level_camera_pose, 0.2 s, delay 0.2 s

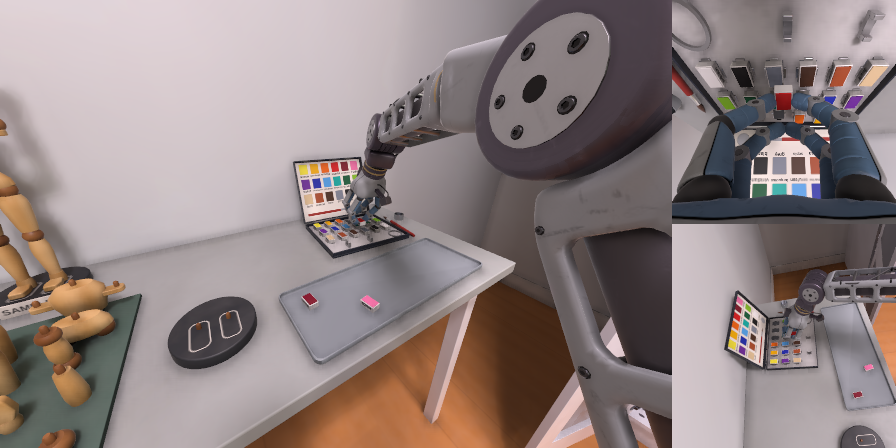R 66 245 626, -19 91 38, -89 1 -47, 14, tips 18 -15 146, 18 15 147, -18 8 143, -18 -6 143. Base. Head 18 24. Camera 303, 0 40 92, 100 0 0
R516561407481591538411501453014t500500500i500500500m500500500r500500500 B500500500 E500500

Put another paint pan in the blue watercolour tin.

R509562424481590538411501454000t500504499i500495498m500503501r500496501
